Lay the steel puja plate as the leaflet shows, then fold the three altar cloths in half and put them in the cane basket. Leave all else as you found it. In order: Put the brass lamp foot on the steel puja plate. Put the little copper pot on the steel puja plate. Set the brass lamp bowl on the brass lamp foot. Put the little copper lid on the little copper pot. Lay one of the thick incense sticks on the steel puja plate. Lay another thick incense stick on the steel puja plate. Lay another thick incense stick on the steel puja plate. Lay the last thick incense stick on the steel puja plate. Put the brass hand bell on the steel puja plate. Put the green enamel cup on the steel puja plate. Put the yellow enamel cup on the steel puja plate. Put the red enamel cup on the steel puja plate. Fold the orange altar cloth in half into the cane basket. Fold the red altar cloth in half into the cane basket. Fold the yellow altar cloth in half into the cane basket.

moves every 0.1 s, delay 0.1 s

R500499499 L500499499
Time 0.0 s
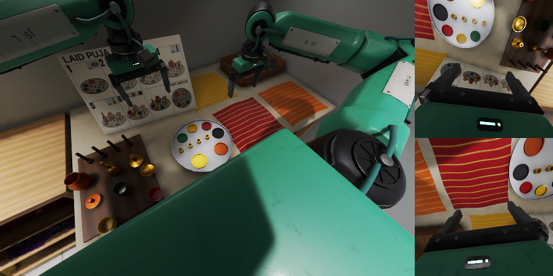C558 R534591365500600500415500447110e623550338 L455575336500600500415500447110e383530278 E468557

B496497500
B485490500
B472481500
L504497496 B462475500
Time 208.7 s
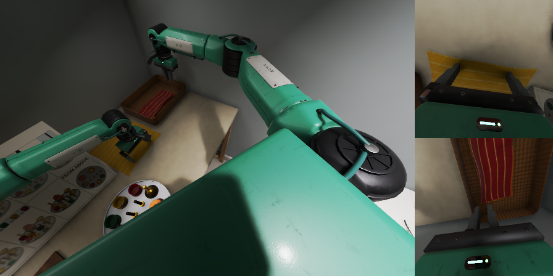C558 R447619421495600502410495544017e526560366 L422651328500600500460499408110e365581257 E468557

L518502500500496500500
L518502500500496499500
L517502499500496499500
L517502499500497500500
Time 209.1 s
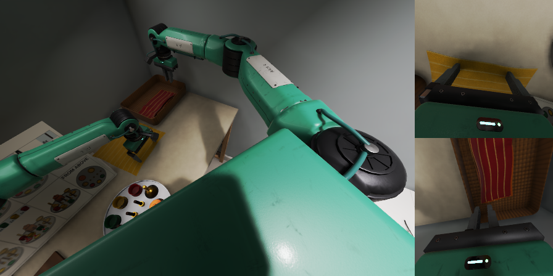C558 R447619421495600502410495544017e526560365 L428651328500600500465500406110e368583260 E468557

L518502498500497500500
L518502498500497500500
L518502498500497499500
L518502497500498499500
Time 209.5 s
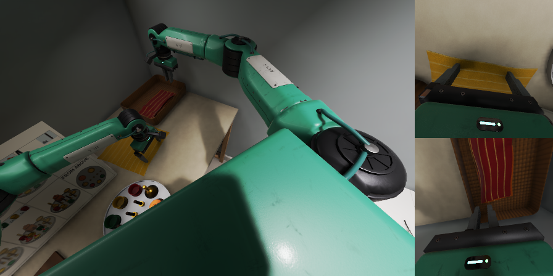C558 R447619421495600502410495544017e526560365 L436651328500600500470500405110e371584264 E468557

L518502497500498500500
L518502497500498500500
L518502497500498500500
L517502496500497500500
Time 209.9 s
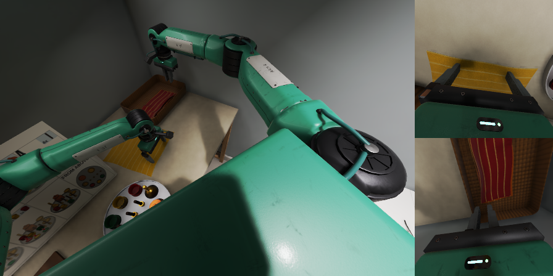C558 R447619421495600502410495544017e526560365 L443651327499600500473500404110e374585267 E468557

L517502496
L517502496500498499500
L516502496500498499500
L514501496500498500500
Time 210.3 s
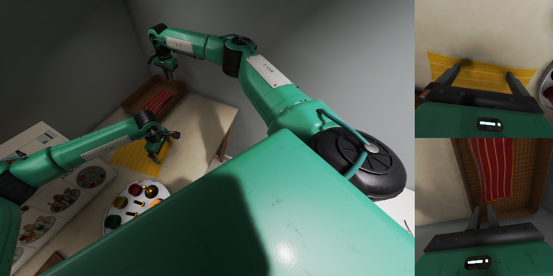C558 R447619421495600502410495544017e526560365 L449651326500600500476500403110e377587270 E468557

L510501497
L507502497500499499500
hold
hold
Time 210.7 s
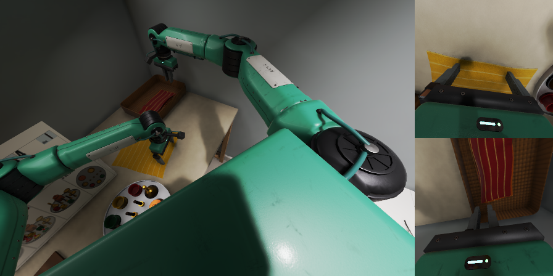C558 R447619421495600502410495544017e526560365 L452651326500600500478500403110e378587271 E468557

hold
R501499498500500499500 L501495498
R500498496499500498500 L500489498500501500497
R499497494499500497500 L497484498501502500500
R499497493499500496503 L496483497501504500500
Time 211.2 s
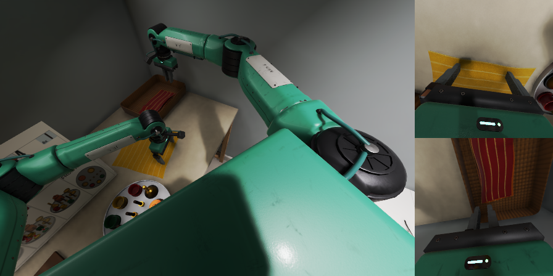C558 R447619420497600501410497544017e524559365 L452648325500600500476500403107e377585270 E468557

R499498491499499497500 L494487496500508500500
R498499488 L493491496500512500494
R498499486500499500500 L492493495500514500500
R499499485500499500505 L492493494500514500496
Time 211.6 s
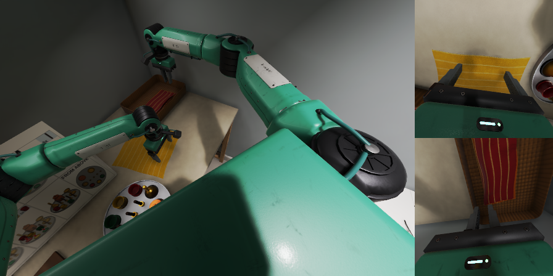C558 R446619416500600500410500543020e525559365 L449643324500600500463500407101e375581269 E468557

R498498484500499500500 L491494494500514500500
R498499483500498500500 L491495494500513500496
R498499482 L490496493500513500500
R498499481500499501505 L489496493500514501496
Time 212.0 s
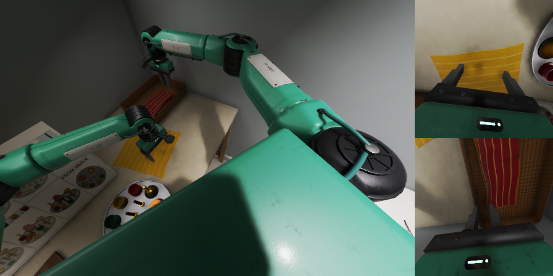C558 R445619409501600500409500541025e528559366 L445641322500600500443500418093e371579266 E468557

R498499480 L490496493500514501500
R498499480500499500500 L490497493500513500496
R498499480500498500500 L490498494500513500500
R497499480500498500505 L490498494500513500496
